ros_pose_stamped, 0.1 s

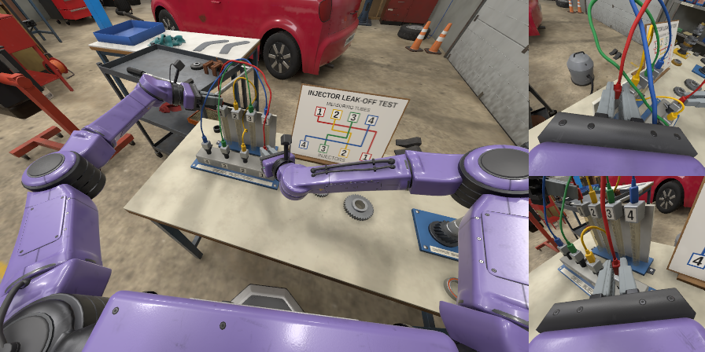R 570 49 146, 83 45 -32, 48 -88 -1, 14. L 733 245 231, 48 -80 -36, -86 -51 -1, 14. Base. Camera 123 7 585, 61 6 -79, 10 -99 0
right_pose: {position: {x: 0.5697, y: 0.0492, z: 0.1463}, orientation: {x: -0.788, y: -0.199, z: -0.564, w: 0.146}}
right_gripper: {position: 0.0138}
left_pose: {position: {x: 0.7335, y: 0.2446, z: 0.2311}, orientation: {x: 0.715, y: -0.409, z: 0.494, w: 0.278}}
left_gripper: {position: 0.0138}
base: {forward: 0.0000, left: 0.0000, turn_left: 0.000}

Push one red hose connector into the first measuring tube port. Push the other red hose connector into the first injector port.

right_pose: {position: {x: 0.5700, y: 0.0497, z: 0.1414}, orientation: {x: -0.791, y: -0.200, z: -0.560, w: 0.146}}
right_gripper: {position: 0.0000}
left_pose: {position: {x: 0.7342, y: 0.2452, z: 0.2261}, orientation: {x: 0.717, y: -0.409, z: 0.491, w: 0.280}}
left_gripper: {position: 0.0000}
base: {forward: -0.0001, left: 0.0000, turn_left: 0.000}
